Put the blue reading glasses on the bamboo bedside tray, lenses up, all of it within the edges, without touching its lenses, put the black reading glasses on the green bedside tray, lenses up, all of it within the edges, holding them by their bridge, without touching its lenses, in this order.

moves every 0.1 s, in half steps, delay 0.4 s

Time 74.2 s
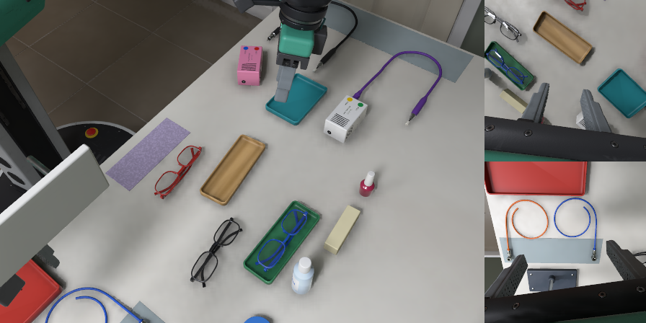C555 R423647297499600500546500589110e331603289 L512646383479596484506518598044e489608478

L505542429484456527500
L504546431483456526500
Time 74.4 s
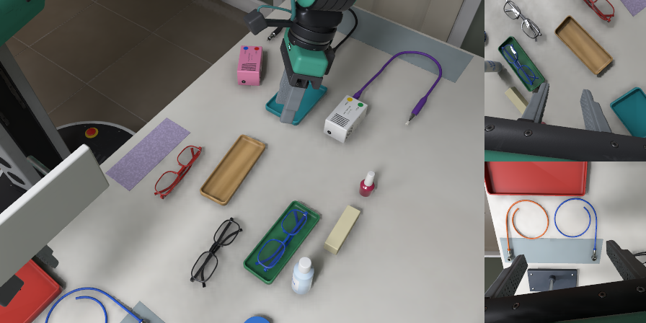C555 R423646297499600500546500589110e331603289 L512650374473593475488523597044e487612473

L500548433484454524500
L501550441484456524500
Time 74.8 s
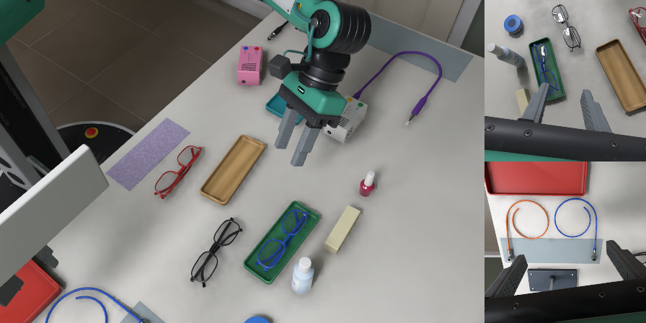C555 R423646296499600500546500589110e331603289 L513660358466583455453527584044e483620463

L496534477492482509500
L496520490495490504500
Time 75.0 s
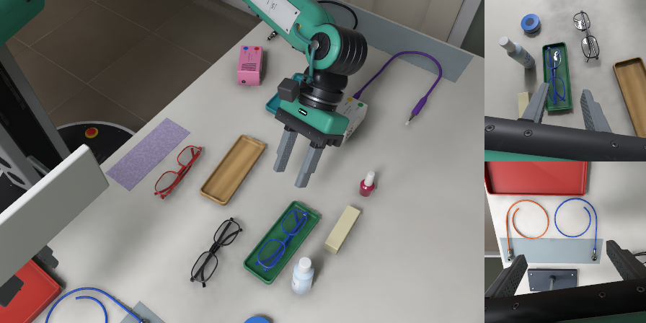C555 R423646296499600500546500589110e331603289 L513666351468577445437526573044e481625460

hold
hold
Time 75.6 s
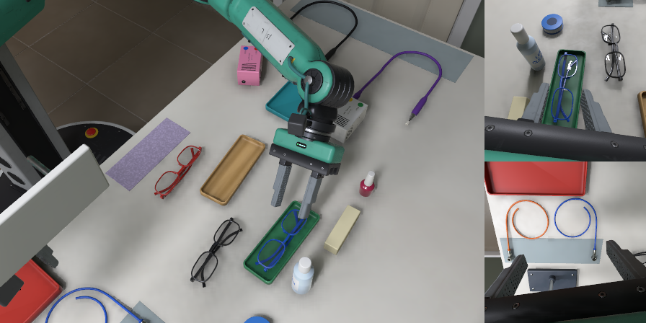C555 R423646297499600500546500589110e331603289 L513675343471569434421522557044e477634457

hold
L497496505
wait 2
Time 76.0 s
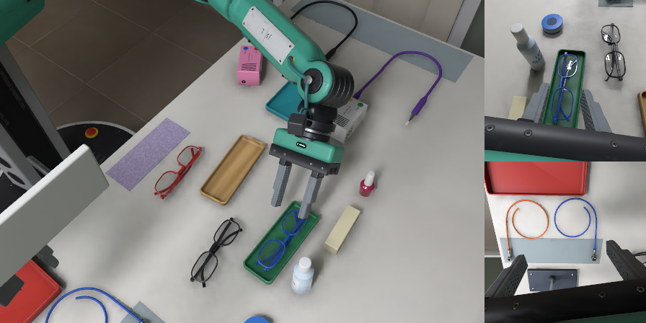C555 R423646297499600500546500589110e331603289 L513675343471569434421522557044e477634457

L494502487499500498470
L489508472
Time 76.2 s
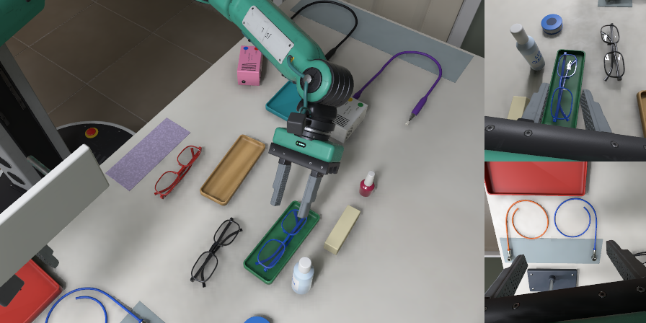C555 R423646297499600500546500589110e331603289 L513675343471569434421522557044e478634458

L486516462499502498500
L488522465497502497500
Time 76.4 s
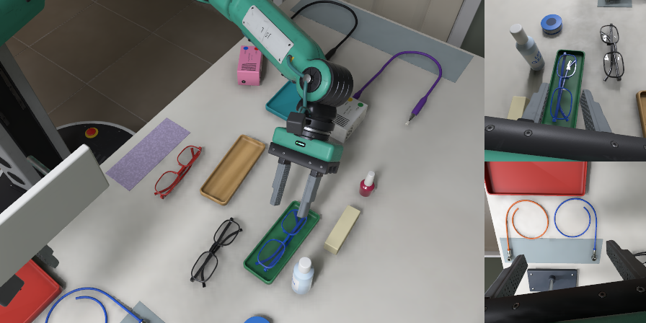C555 R423646297499600500546500589110e331603289 L513675343471569434421522557044e478634458

L492524475
L496526490
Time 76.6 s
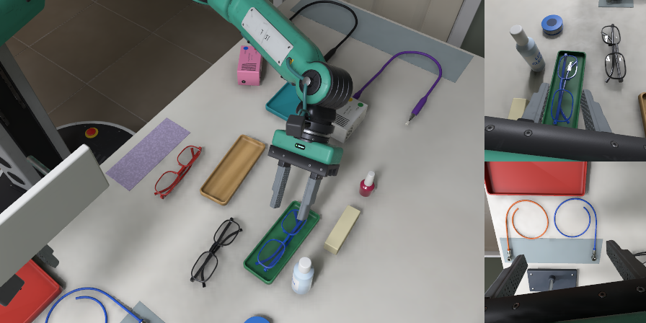C555 R423646297499600500546500589110e331603289 L512676341471569433421523557034e477634457

L497520500
L495512504
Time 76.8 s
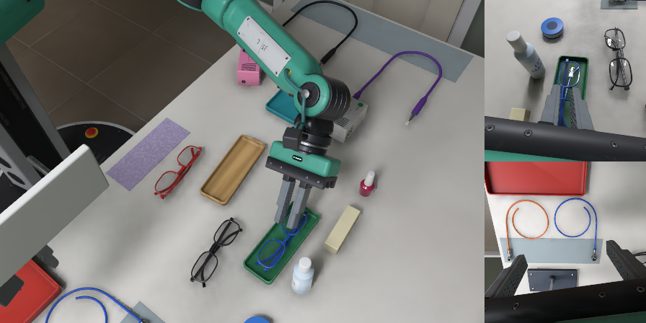C555 R423646296499600500546500589110e331603289 L511678337471569433422523558014e474633451

L498504504
L498500504
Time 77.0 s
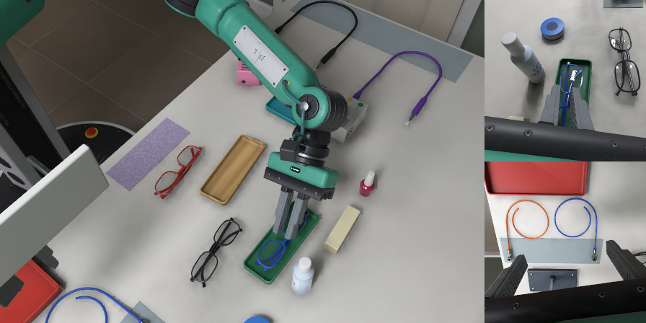C555 R423647296499600500546500589110e331603289 L511681334471568433422524558014e472633447

hold
hold
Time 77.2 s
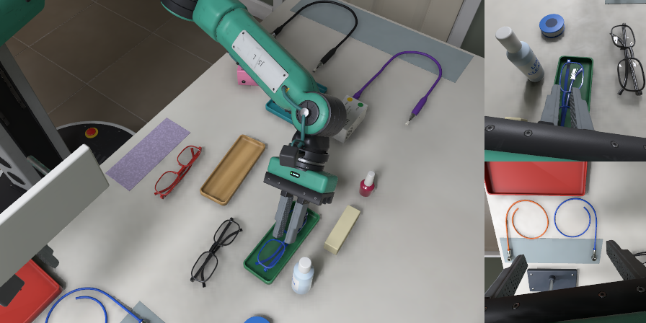C555 R423646297499600500546500589110e331603289 L510683334472568433422524558014e470634445

hold
hold
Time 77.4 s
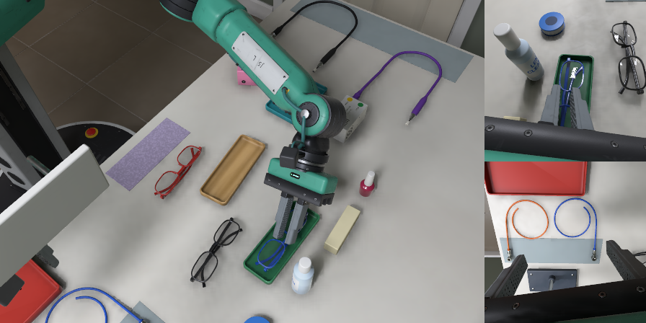C555 R423646297499600500546500589110e331603289 L511684334472568433422524558014e470634444

hold
L495496507
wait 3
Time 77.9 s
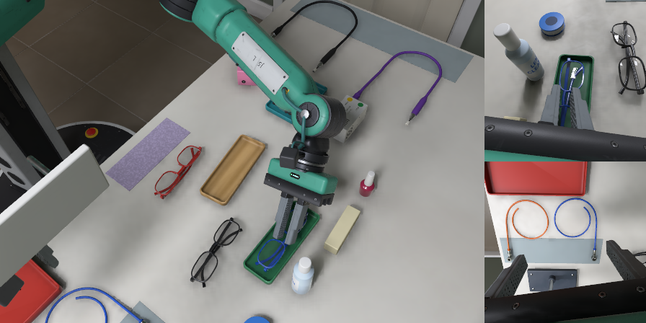C555 R423646297499600500546500589110e331603289 L511684334472568433422524558014e470634444

hold
L497496503500500500496
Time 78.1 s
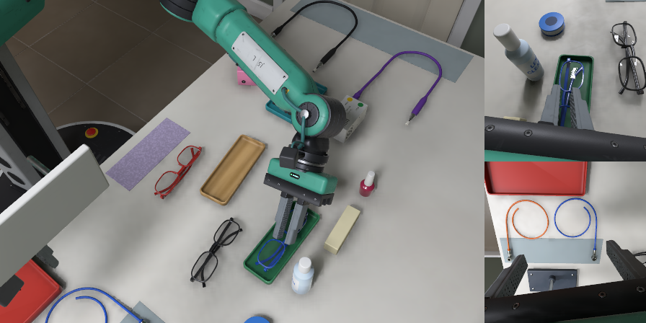C555 R423646296499600500546500589110e331603289 L510684334472568433422524558014e470634445

hold
L497496505500500500497
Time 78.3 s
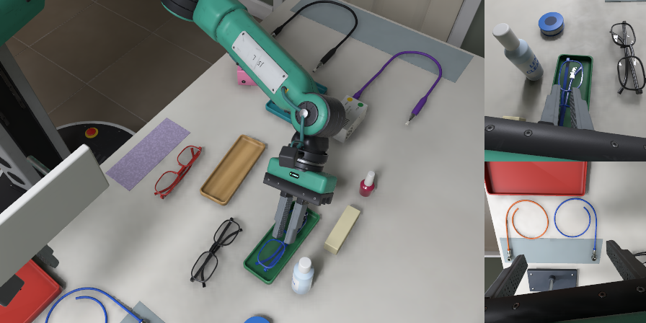C555 R423646297499600500546500589110e331603289 L510684334472568433422524558014e470634445

hold
L498498504500500500497
hold
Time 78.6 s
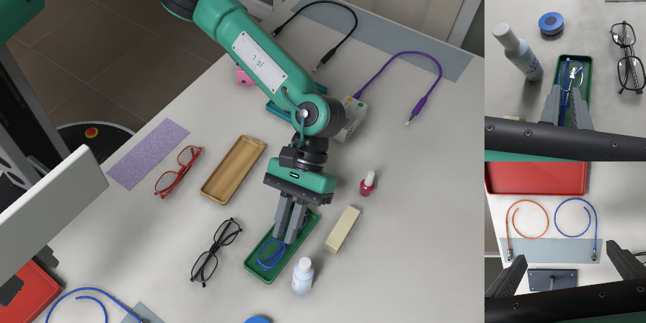C555 R423646297499600500546500589110e331603289 L510684334472569433422524558010e470634445

hold
hold
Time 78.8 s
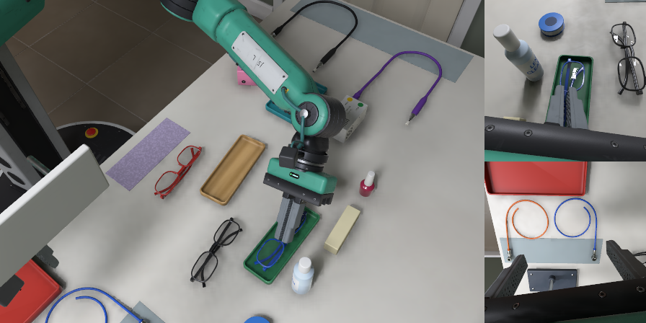C555 R423646297499600500546500589110e331603289 L510684334472569433422524558005e470634445

hold
L497498505500500500506
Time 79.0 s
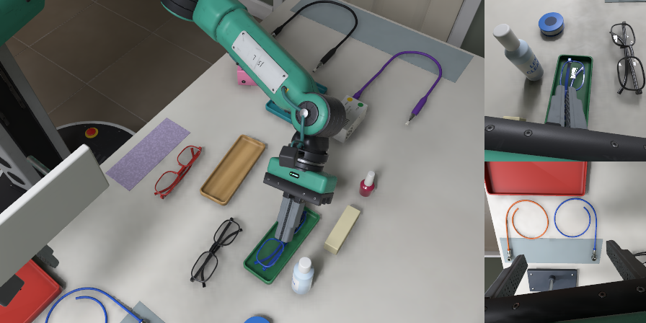C555 R423646297499600500546500589110e331603289 L510683334471569433422524558003e470634445

hold
hold
hold
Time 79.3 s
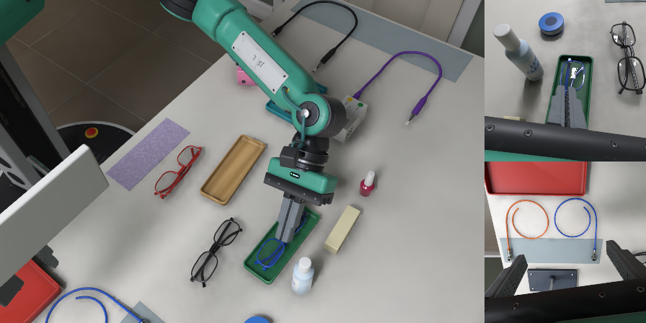C555 R423646297499600500546500589110e331603289 L510683334471569433422524558003e470634444

hold
L495484507
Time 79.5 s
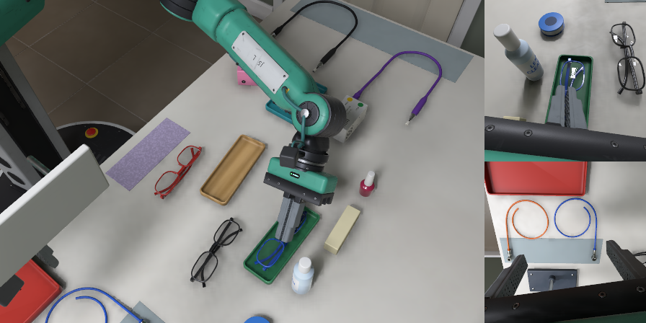C555 R423646297499600500546500589110e331603289 L510683334471569433422524558003e470634444

L495468512
L488452526501498502500
L477446541501498504500
L467452563502496506500
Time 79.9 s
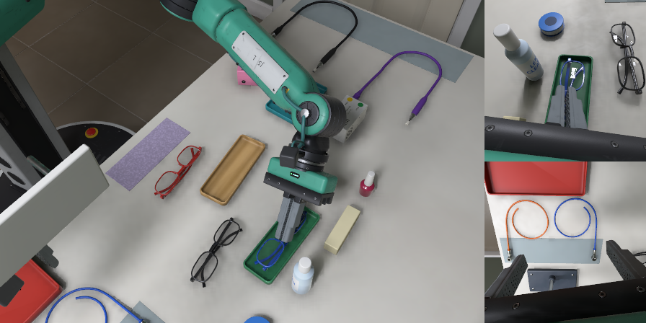C555 R423646297499600500546500589110e331603289 L510683334471569433422524558003e470634444

L459464578505496509500
L454478585505496509500
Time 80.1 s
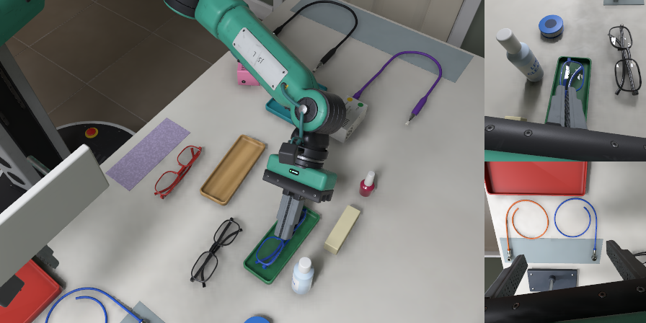C555 R423647296499600500546500589110e331603289 L510681335472569433422524558003e472634447

L451488584505496509500
L453502586505494509500
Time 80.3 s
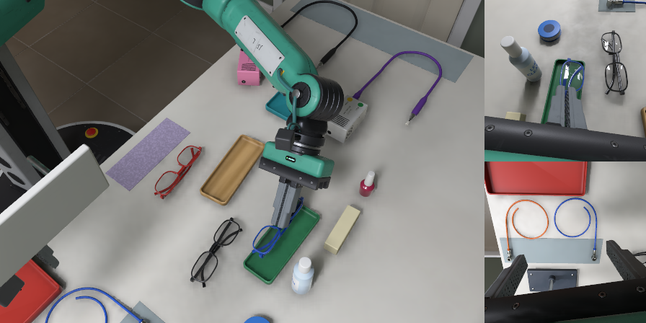C555 R423646297499600500546500589110e331603289 L508675338472569434421523557003e476634456

L456512583505494509500
L462522572504496510500
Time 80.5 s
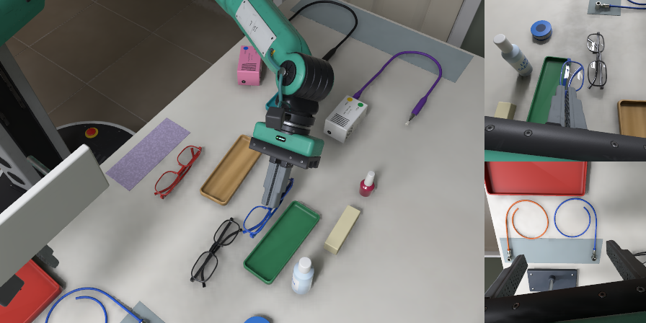C555 R423646297499600500546500589110e331603289 L504672347471570434419519556003e481636468

L469530559504498507500
L477532538
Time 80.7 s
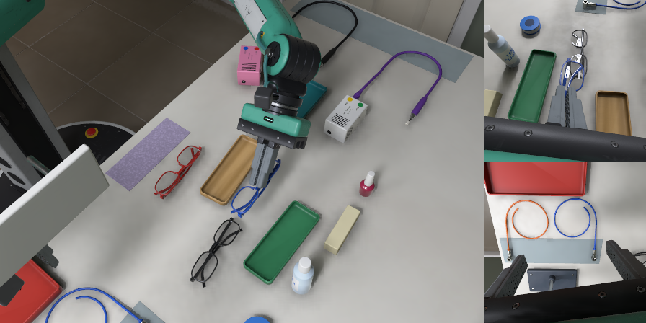C555 R423646297499600500546500589110e331603289 L498671356471570435418516554003e484638479

L489528520
L495516510
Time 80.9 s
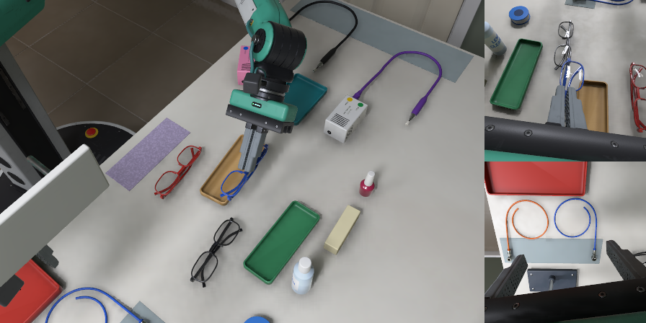C555 R423646297499600500546500589110e331603289 L494672364471571436416513552003e485640489

hold
hold
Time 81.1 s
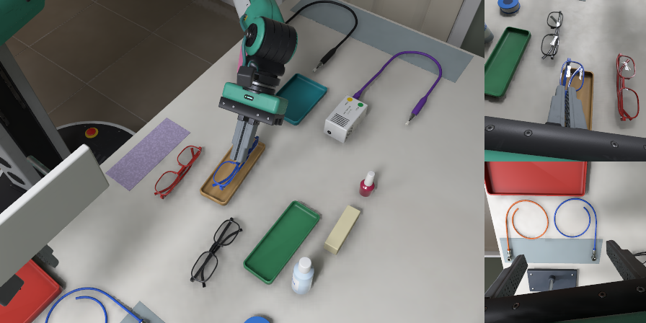C555 R423646297499600500546500589110e331603289 L490675371469571436415510552003e484642496

hold
hold
